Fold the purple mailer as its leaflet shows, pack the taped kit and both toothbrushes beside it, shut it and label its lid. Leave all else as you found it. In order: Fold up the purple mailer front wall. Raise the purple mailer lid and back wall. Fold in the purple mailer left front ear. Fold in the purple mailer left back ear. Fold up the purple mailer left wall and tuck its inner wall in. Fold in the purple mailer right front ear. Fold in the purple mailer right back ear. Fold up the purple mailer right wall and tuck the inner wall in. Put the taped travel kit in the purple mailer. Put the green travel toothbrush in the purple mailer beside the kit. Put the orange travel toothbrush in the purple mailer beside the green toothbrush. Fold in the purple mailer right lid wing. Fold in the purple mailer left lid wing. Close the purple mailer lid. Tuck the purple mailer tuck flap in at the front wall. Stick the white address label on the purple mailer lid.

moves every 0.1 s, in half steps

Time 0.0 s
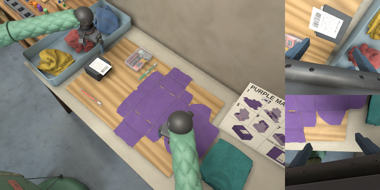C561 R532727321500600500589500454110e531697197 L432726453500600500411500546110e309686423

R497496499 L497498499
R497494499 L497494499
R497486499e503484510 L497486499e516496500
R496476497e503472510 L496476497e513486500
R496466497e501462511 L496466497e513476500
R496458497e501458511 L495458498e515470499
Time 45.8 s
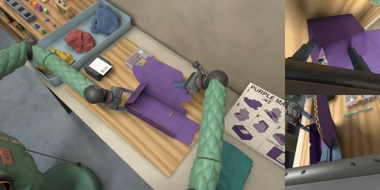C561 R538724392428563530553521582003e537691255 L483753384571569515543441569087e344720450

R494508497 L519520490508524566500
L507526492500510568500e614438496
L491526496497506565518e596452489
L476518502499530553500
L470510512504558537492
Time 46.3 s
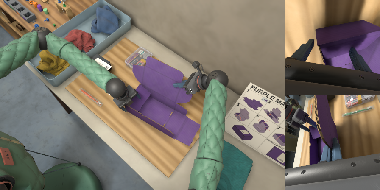C561 R538724392428563530553522582003e537691255 L484758382526596509579474555101e367703451

L485504531512572518500
L506502540521576505460
L515504535527582495474
L518502529529586491479
L518504524530582488500e495462512
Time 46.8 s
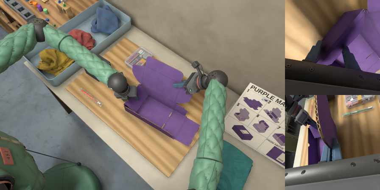C561 R538724392428563530553522582003e537691255 L485760390528595510595473485047e366692455

L515504524529570491490e500464509
L508510523527544508479e526472497
L504514520524520523500e555478484
L506514515521506527500e570476478
L503512510519500526497e565486476
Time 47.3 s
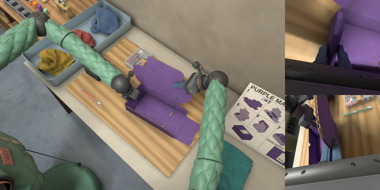C561 R538724392428563530553521582003e537691254 L488762396524595521584491446026e373683454

L500506504511498517500e542498482
hold
hold
hold
R497496499500500500500 L497498499500500500500
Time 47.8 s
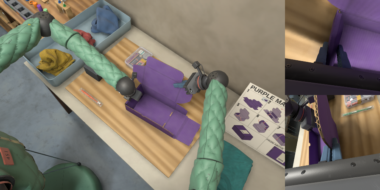C561 R538724392428563530553522582003e537691254 L488763396517595526585500447023e378682452

hold
hold
hold
hold
L504502512509500495500
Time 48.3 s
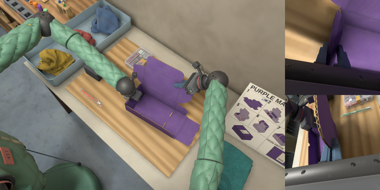C561 R538724392429563531554521582003e537691254 L488763396517595526584500446024e378682452

L511508524515502490500
L516514530518504488500
L514516531519502490490
L506514524
L495512516506500499490
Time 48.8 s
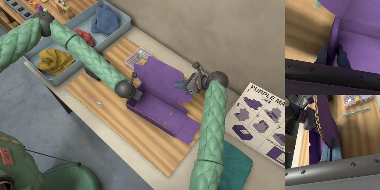C561 R539724392429563533555519581003e537691253 L492765401526590536583499444022e378681452

R495498498 L494512515504498500490
L495514512504498503490
L494516510504498503490
L496518509
L496524509
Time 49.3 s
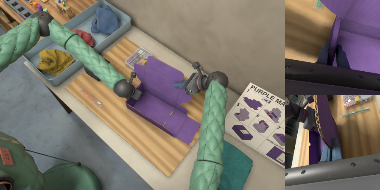C561 R538724392429563533555519581003e537691253 L491764402527589536583497444019e377682453

L496530509
L496538509
L496544509
L496550509
L496554509
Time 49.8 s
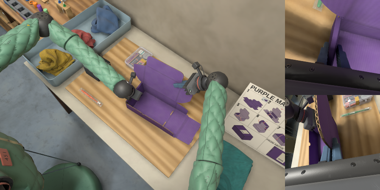C561 R538724391430563533555519581003e537691254 L491765402528588537583497444020e377682452

R499500503501500502500 L499500503500500500500
L498496501
hold
hold
hold
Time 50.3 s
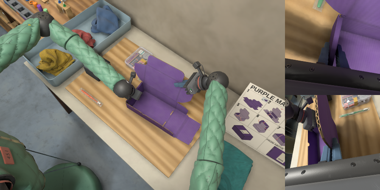C561 R539724392430563534556518581003e537691253 L491765402529589537583496444017e376683453

L497506499502500504500
L498516501501500506490
L496524502502498508500
L496530502
hold
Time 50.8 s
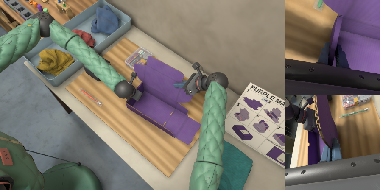C561 R539724392430563535556517581003e537691252 L491765402527589538583499444017e378682452

hold
hold
L496530502
L496530502501500506492
L498530501501500506493
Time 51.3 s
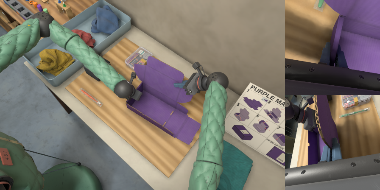C561 R539724392430563534556518581003e537691253 L491765403526589538583500444012e378682452

L500530500500498504494
L500530500499498503494
L502526499499498503495
R493500499 L500524500498498501495
L502524499498498501505
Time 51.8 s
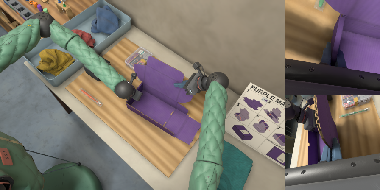C561 R539724392430563534555517581003e537691253 L491766403525589538583500444012e378683452

hold
L501512502
hold
L498512505
L498520505
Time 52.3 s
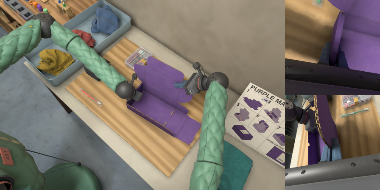C561 R539724392430563534555517581003e537691252 L491768402524590536583500444014e378684452

L498528505
L498534505
L499538507
L500540509
hold
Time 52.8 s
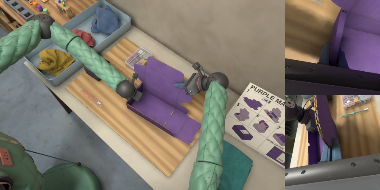C561 R539724392430563534555517581003e537691253 L491770401522592532583500444014e378685451

L501538511
L501532511
L502522512
L502512512
L502502512
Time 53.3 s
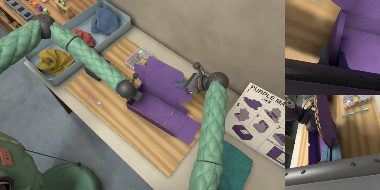C561 R539724392430563534555518581003e537692253 L491769401522592533583500444014e378685451

L501500511514498492486
L502502508
hold
hold
hold
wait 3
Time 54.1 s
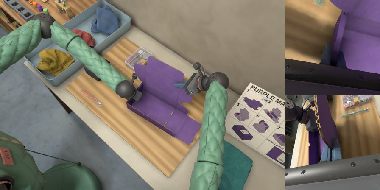C561 R539724392430562534555518581003e537691252 L491769402523591535583501444009e378684452

R493500499497498499513
hold
hold
hold
R500494500498500501509
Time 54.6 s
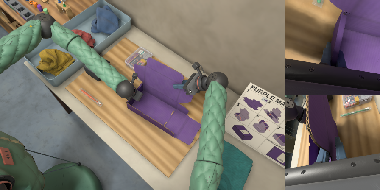C561 R539724392430563533555519582024e537691253 L491768402523591535583501444009e378684452

R504490498 L499506503507498496500
R527470488
R563440470
R560436452498500492500e510460493
R520462437491498480500 L499506503
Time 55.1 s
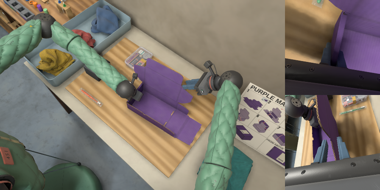C561 R549714384432566532556518581025e539686250 L491769402523591535583501444009e378684452

R481492422485496465497
R460512408481496456500
R457528403480496454500e502470424
R458544409482494458500e499476435
R463556415483494459493
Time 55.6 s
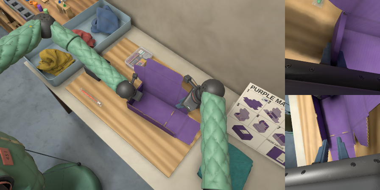C561 R540722360462591517558509581015e540676228 L491768402523591536583501444009e378684452

R465562419484494461500
R466564421485496463500
R464570421484496461500
R467574427484496466500
R471580438487496471500e494514481
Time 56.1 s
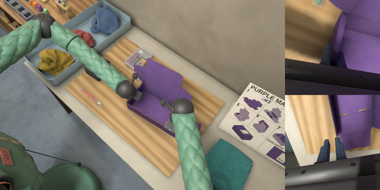C561 R531741340494600502556502583015e537676213 L491768402523591535583501444009e378684451

R483588459491498480500e496518497
R494598485
R506586511499500498515
R518552533
R516522551500500500531
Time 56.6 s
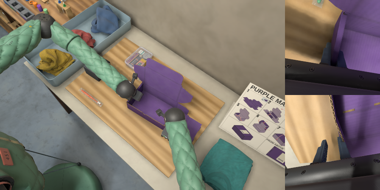C561 R532761339500600500556500583027e536682216 L491769402523591535583501444009e378684452

R500504559
R479498559500500500508
R459498554
R447496545499500498488e505512559
R439498538e503512555
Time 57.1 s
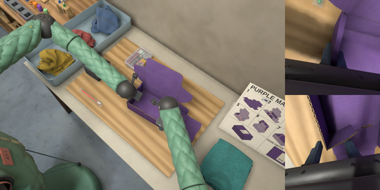C561 R526762354500600499556501583053e538686230 L491769402523591535583501445009e378684451

R437498527500500500460e500514543
R440498514500498500461e500510530
R456496503
R475496500
R487498498501500502500
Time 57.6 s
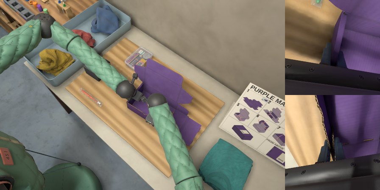C561 R515761357501600499556500583012e538687235 L491768402524591535582501443009e378684452

R492498498501500502497
R493498499499500503537
hold
hold
hold
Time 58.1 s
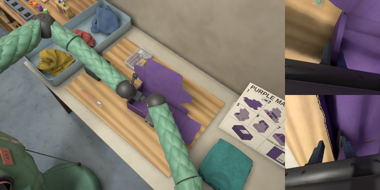C561 R514762358500600499556500583049e538687236 L491769402523591535583501444009e378684452

R499498498500500500500
hold
R507494508500500500506
R517484523
R520470525
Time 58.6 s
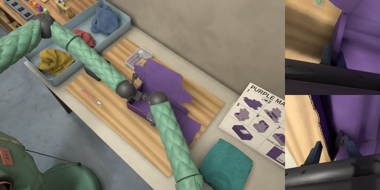C561 R516760360500600500556500583055e538687237 L491769402523591535583501444009e378684452

R516458512
R507450501
R504448495
R501460497
R499478498
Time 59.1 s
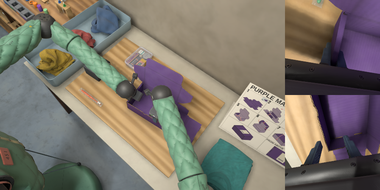C561 R519750361500600500556500583055e539683237 L491769402523591535583501444009e378684451

R498492501
hold
hold
hold
hold
R519498492501514506491
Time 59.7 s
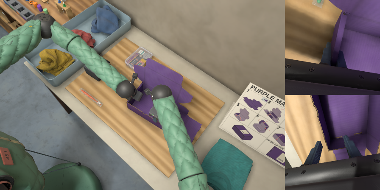C561 R519749361500600500556500583055e539682237 L491769402523591535583501444009e378684451

R542498484503530514478
R562498480505544522500
R571498480507552526479e495506462
R575496482508558527500
R570496487508558527491
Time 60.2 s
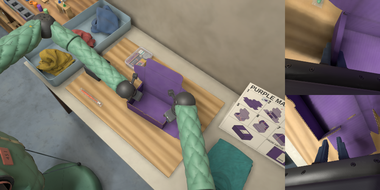C561 R535749356481598508583511554022e538683225 L491769402523591535583501444009e378684451

R560498493507556526500
R557496496507558526496
R548498501506558528500
R541500505508560527500e495514487
R537504510508566527500
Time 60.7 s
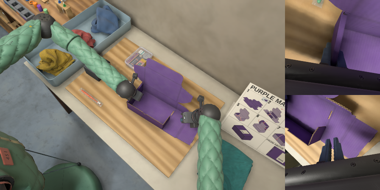C561 R550749355467590529594532507008e536687217 L491769402523591535583501444009e378684452

R536506512508572527492
R531512515507568526500
R531514520508564527500
R530520529508552527500e496528514
R531524540510536527500e499534537
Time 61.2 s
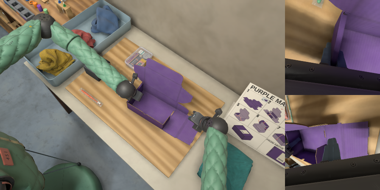C561 R559754360470579554571556458000e534691212 L491768402523591535583501444009e378684452

R534530563509514525500e502548579
R533534578509498525500e502558613
R502530572506494515500
R468522547
R447508503
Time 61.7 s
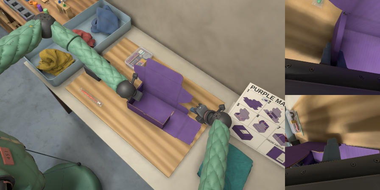C561 R563762376459569559559570459000e534701229 L491769402523591535583501444009e378684452

R442500468501502497500
R440498457500506491500
R436500466499508482500e497482452
R434496483499510473500
R435492497498512467500
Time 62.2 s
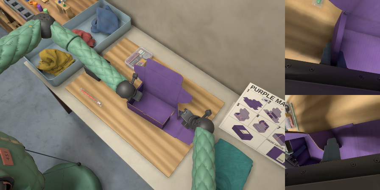C561 R547763369472574561565562455000e533696215 L491768402524590536583501444009e378684452

R437488514496512463500
R442484527494510464500
R449486544494506472500 L497506504
R461492553491502480500
R477496558491500484500
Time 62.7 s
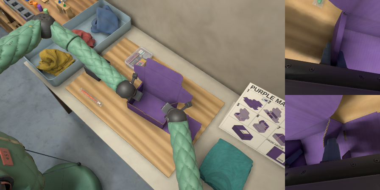C561 R534760377498581558575540447000e535694221 L491768402523591536583501445009e378684451

R490496553494500489500e508506573
R496496534497500495500
R498496505
R494490472498498501500
R490478444496498502500
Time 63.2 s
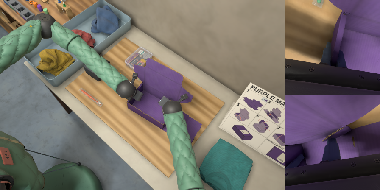C561 R533760384502583556577534446000e536693227 L491769402523591535583501444009e378684451

R500458428491496505500
R513442423489496508500
R528448435492496511500
R535470451497496511500
R526486472
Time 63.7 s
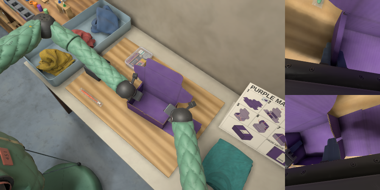C561 R537750365494586551576537447000e535685212 L491768402523591536583501444009e378684451

hold
R497496499
hold
hold
hold
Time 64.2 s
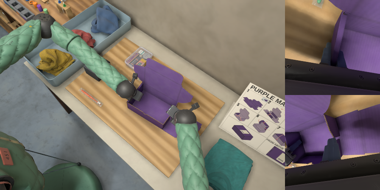C561 R538749364493586550576537447000e535685211 L491768402523591535583501444009e378684451

R525490487498500501500e503492505
R554484473497498504500 L497504504506500494500
R577480461497496506500 L497500504504500491500
R585484456498496508500 L497496504501498488500
R587486455500496509500 L497496504497500486500
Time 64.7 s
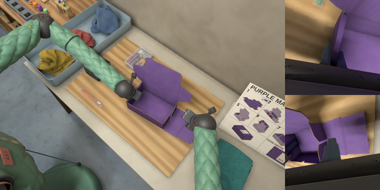C561 R556746355487587548576540448000e534682207 L491768402527590534583496445009e376685452

R585494456504498512500 L497496504497500486500
R580508455507500517500e497514499 L496496502493500483500
R572524457511500521500e496522500 L496498502490500481500
R549548469518500524500e493542508 L496498502492500486500
R516564487520500528500e492558518
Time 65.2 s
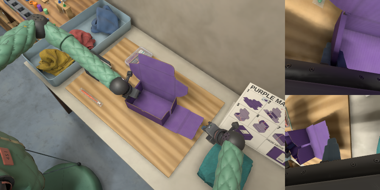C561 R574753345471577557567559455000e532686202 L491768403537588528582483446009e368688455

R481554510518500524500e495552525
R458522527512500518513 L499498498502500499500
R446486534507500510500 L497498499506500503500
R442462536505500504540 L499498498510500510500e543488486
R442456536501500502533 L501502497513500516500
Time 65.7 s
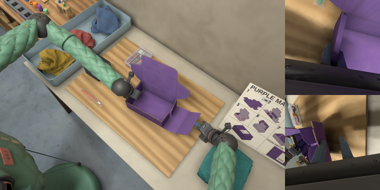C561 R565755351462568563559570460033e531692204 L490768403532589531583489445009e371686454

R438464540 L503504496513500516500
R425474550500500500500 L505506497509500509500
R417476556500500500496e508502532 L502508499508500502500
R418480554
R423486551
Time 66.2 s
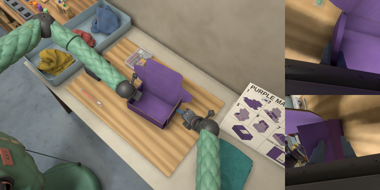C561 R544748365462567563558571460041e533690209 L491768402523590536583500444009e378683452

R438500540499500498506
R453512530498500496515
R466528521495500491500
R474544514489500483500e508502539
R484546509479500470495e513486545
